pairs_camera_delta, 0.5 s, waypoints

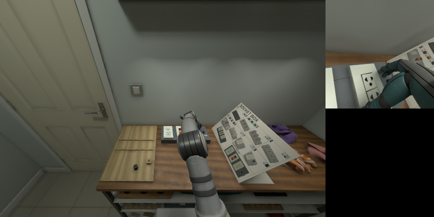R 243 164 826, -2 80 60, 84 -31 44, 76, tips 13 -5 105, 20 83 105, 5 84 105. Base. Camera 677, 0 -82 -57

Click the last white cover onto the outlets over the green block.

position x=-1 y=+5 z=+4 rotation rx=-2.1 ry=-16.8 rz=-13.3 grip=-1 thumb thumb_x=+0 thumb_y=+0 thumb_z=+0 index index_x=+0 index_y=-1 index_z=+0 middle middle_x=+0 middle_y=+0 middle_z=+0 | base forward=+0 left=+0 turn_left=+0.0
